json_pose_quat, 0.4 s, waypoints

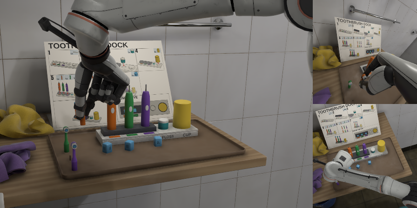R 642 265 924, 30 17 -94, 50 -87 0, 0, tips 21 51 176, 23 77 178, 9 63 93, -14 59 83, -31 58 75. Camera -197 671 1190, 77 -58 -26, -60 -80 3
{"arm": {"position": [0.642, 0.265, 0.924], "rotation": [0.045, -0.951, -0.254, -0.169], "gripper": 0.000, "thumb": [0.021, 0.051, 0.176], "index": [0.023, 0.077, 0.178], "middle": [0.009, 0.063, 0.093], "ring": [-0.014, 0.059, 0.083], "little": [-0.031, 0.058, 0.075]}}

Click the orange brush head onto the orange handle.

{"arm": {"position": [0.673, 0.195, 0.987], "rotation": [0.043, -0.952, -0.253, -0.170], "thumb": [0.022, 0.056, 0.175], "index": [0.024, 0.073, 0.177], "ring": [-0.015, 0.059, 0.083], "little": [-0.030, 0.058, 0.075]}}
